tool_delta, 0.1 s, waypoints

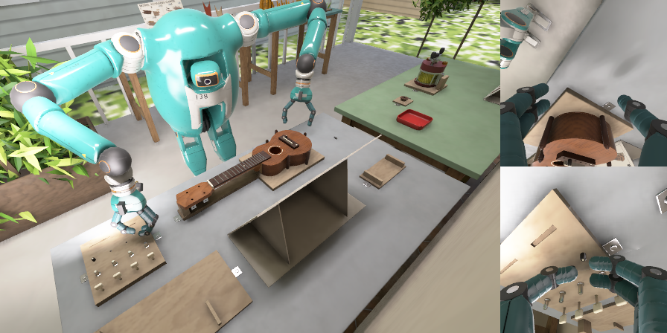R -347 618 387, 1 96 -28, 100 0 4, 13, tips 0 -16 129, 12 14 131, -12 14 130. L 191 587 918, -8 96 -27, 95 0 -30, 89, tips 0 54 145, 12 -53 147, -12 -53 147. Base. Camera 646, -2 68 73, 100 3 0

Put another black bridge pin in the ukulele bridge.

R504500514499501500501t500500500i500500500m500499500 L500500500500500500499t500499501i500500500m500500500 B501500500
